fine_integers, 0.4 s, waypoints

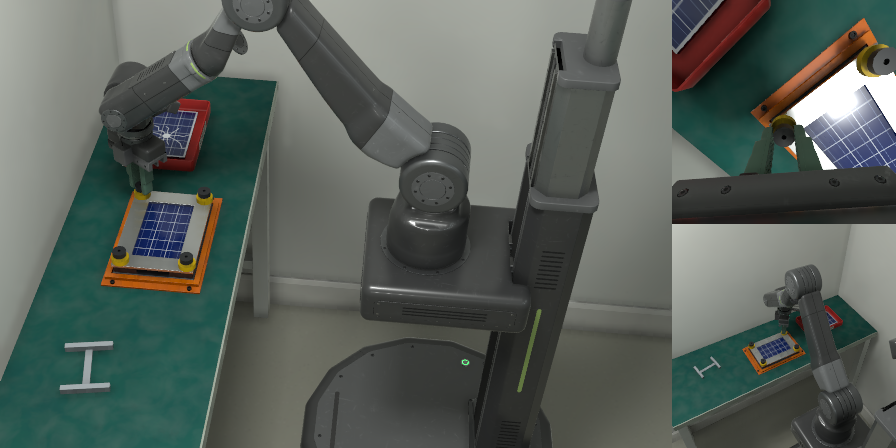R 610 -102 58, 0 0 -100, -82 57 0, 22. Base. Camera 167 1401 1376, 3 -74 -68, -100 -8 4
61046,-10167,5835,-14569,27810,-13,2249,0,0,0

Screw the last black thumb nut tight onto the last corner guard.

61017,-10182,5773,-5361,30948,-16,3349,1,-2,-1
